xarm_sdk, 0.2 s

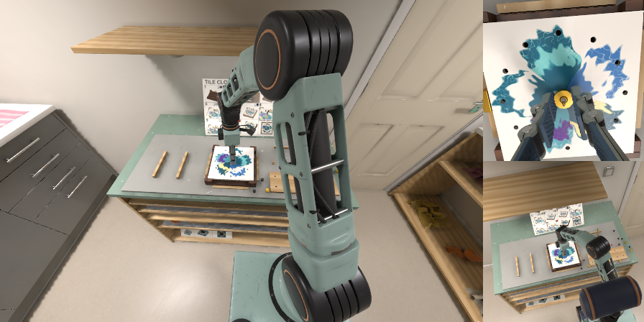R 487 212 936, -1 0 -100, -98 -20 1, 23. Base. Camera -3 140 1491, 65 4 -76, 6 -100 0
arm.set_servo_cartesian([487.5, 211.5, 935.6, 179.7, 0.1, -78.7])
arm.set_gripper_position(139)
base.move(0.0, 0.0, 0.0)

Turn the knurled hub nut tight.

arm.set_servo_cartesian([487.7, 211.7, 934.7, 179.7, -0.4, -94.2])
arm.set_gripper_position(80)
base.move(0.1, -0.1, 0.0)
